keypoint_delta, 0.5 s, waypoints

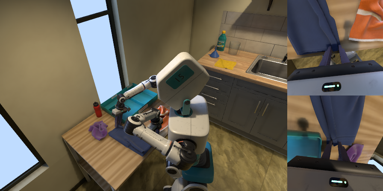R -299 1097 1007, -24 95 -22, -61 -32 -72, 26. L 20 1098 867, 0 100 0, 66 0 76, 30. Base. Camera 1132, -4 62 79, 100 7 0

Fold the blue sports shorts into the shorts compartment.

R552384530 L485392488 B500500500
